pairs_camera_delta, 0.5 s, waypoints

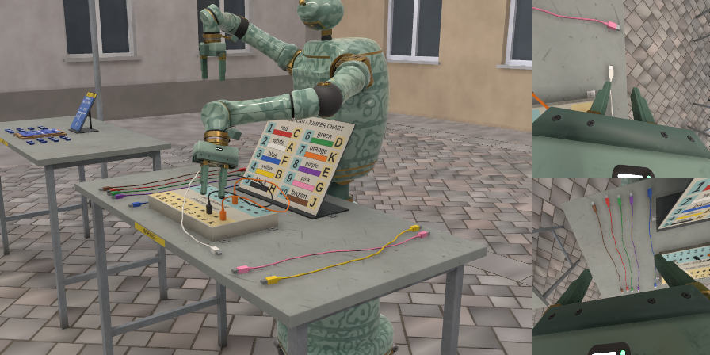R -194 -370 2147, 0 97 24, 60 19 -78, 110. L -136 35 1493, -5 96 -29, -91 -16 -39, 36. Base. Camera 1395, -1 -97 -24

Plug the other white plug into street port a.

R: position x=+0 y=+0 z=+0 rotation rx=+0.0 ry=+0.7 rz=-0.2 | L: position x=+5 y=+113 z=-7 rotation rx=-3.6 ry=+21.9 rz=-11.7 grip=+3 | base forward=+0 left=+0 turn_left=+0.0
